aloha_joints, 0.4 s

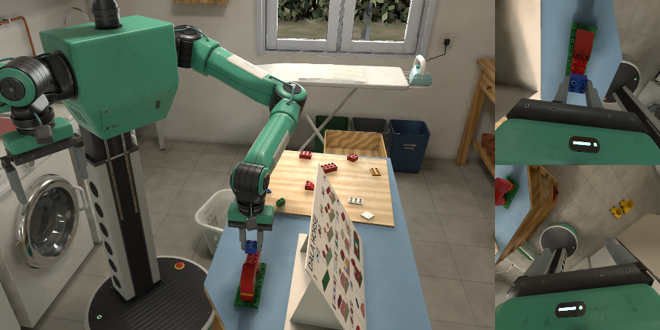R joints 124 74 -107 122 -74 98 -132, 445 -370 412, 0 0 -100, 0 -100 0, 110. L joints 72 16 -90 81 -106 83 12, 610 9 116, 0 1 -100, -82 -58 0, 31. Torso joints 780. Base. Camera 1193 -569 840, -62 60 -50, 71 71 -2
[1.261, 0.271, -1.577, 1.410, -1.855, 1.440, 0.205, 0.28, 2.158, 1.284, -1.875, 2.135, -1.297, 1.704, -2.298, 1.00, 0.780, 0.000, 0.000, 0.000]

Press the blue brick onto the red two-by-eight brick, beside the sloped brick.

[1.239, 0.212, -1.589, 1.313, -1.879, 1.399, 0.173, 0.00, 2.158, 1.284, -1.875, 2.136, -1.296, 1.704, -2.297, 1.00, 0.780, 0.000, 0.000, 0.000]
